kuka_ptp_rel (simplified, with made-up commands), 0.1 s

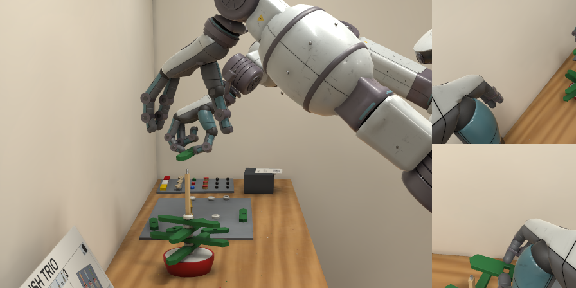R joints 150 12 -108 92 81 -51 93, 768 247 283, -4 37 -93, 100 8 -1, 10, tips 24 36 133, 26 76 136, 9 56 78. L joints 55 90 16 98 90 -91 8, 574 644 423, 0 0 -100, -100 0 0, 119, tips 21 14 152, 30 -130 154, 6 -130 154. Torso joints 363. Base. Camera 59 1730 585, 39 -91 -17, -92 -39 -1

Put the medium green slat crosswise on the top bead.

R: PTP_REL {A1 -0.28, A2 -1.08, A3 0.13, A4 -0.35, A5 -0.54, A6 -0.49, A7 1.23}
R: GRIP(0.0)
L: PTP_REL {A1 0.08, A2 -0.06, A3 0.08, A4 0.11, A5 -0.06, A6 -0.14, A7 0.07}
